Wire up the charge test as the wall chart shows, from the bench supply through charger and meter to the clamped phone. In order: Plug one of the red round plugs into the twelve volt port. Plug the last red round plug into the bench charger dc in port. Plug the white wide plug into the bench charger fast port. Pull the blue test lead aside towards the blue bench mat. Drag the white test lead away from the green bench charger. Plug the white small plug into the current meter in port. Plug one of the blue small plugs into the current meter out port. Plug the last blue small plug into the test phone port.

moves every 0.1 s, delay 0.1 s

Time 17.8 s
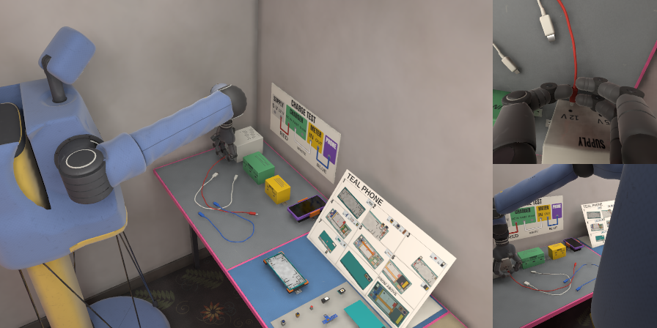C538 R479857714496600499438499579004t500485658i515510659m485512660e488723616

R504498502e502509500
R504499502e501513500
R503500501e500511501
R504498502e498506502
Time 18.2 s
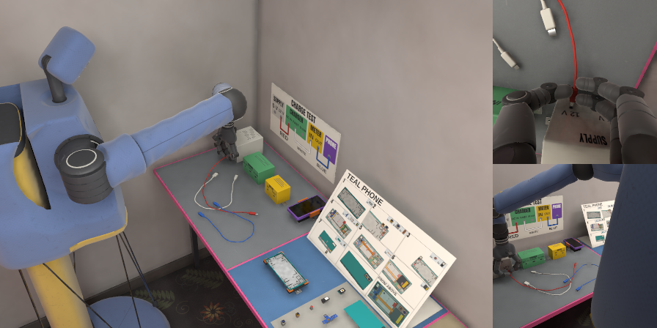C538 R481858714496600499438498578004t500485658i515510659m485512660e488726616

R503498502
R502499502
R503498502
hold
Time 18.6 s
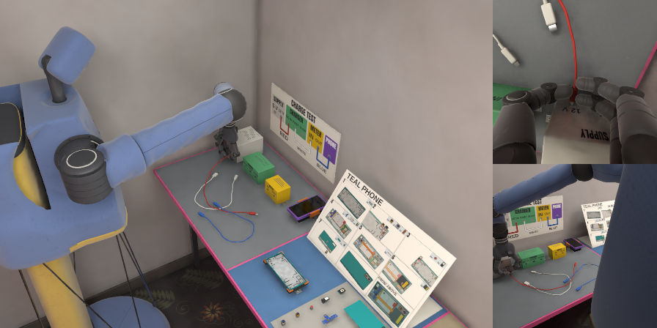C538 R482857715496600499438499578004t500485658i515510659m485512660e488727616

hold
Rt500517490i500487493m500486492
R503499501t500518488i500486492m500484491
R504499502t500519488
R505498503
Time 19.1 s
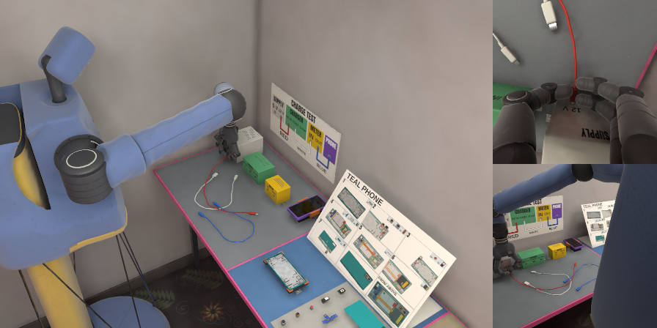C538 R483857715496600499438498578003t500485659i515510660m485512660e488727616

R506498504
R507498504i500485491
R506499504
hold
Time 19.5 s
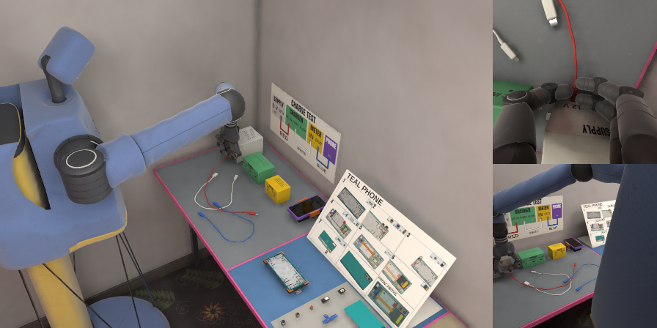C538 R484857716496600499438498578003t500485659i515510660m485512660e487727617

hold
R501498500
R498498499
R497498498
